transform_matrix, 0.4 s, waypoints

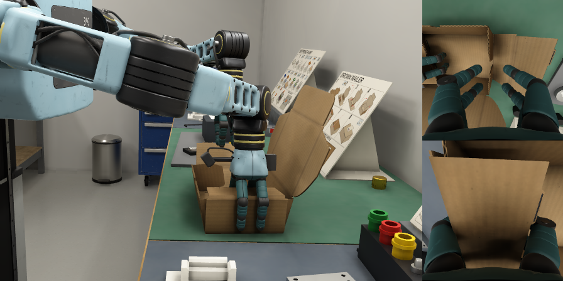R 466 -38 23, 3 -13 -99, -20 97 -14, 58, tips 18 -37 131, 19 37 131, -19 37 131, -19 -37 131. L 413 176 124, 3 -14 -99, -20 97 -15, 34, tips 19 25 131, 19 -25 131, -19 -25 131, -19 25 131. Base. Camera 458 -860 357, -8 97 -22, 99 9 4
right matrix: -0.979 -0.200 0.033 0.466 -0.203 0.970 -0.134 -0.038 -0.005 -0.138 -0.990 0.023; gripper: 0.058; thumb: 0.018 -0.037 0.131; index: 0.019 0.037 0.131; middle: -0.019 0.037 0.131; ring: -0.019 -0.037 0.131
left matrix: -0.979 -0.202 0.025 0.413 -0.204 0.968 -0.144 0.176 0.005 -0.146 -0.989 0.124; gripper: 0.034; thumb: 0.019 0.025 0.131; index: 0.019 -0.025 0.131; middle: -0.019 -0.025 0.131; ring: -0.019 0.025 0.131
base: 0.000 0.000 0.000

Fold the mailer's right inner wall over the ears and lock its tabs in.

right matrix: -0.979 -0.200 0.032 0.466 -0.202 0.969 -0.139 -0.039 -0.003 -0.142 -0.990 0.018; thumb: 0.018 -0.037 0.132; index: 0.019 0.038 0.132; middle: -0.019 0.037 0.132; ring: -0.019 -0.035 0.132
left matrix: -0.979 -0.202 0.004 0.417 -0.202 0.979 -0.001 0.155 -0.004 -0.002 -1.000 0.102; gripper: 0.035; index: 0.019 -0.026 0.131; ring: -0.019 0.026 0.131
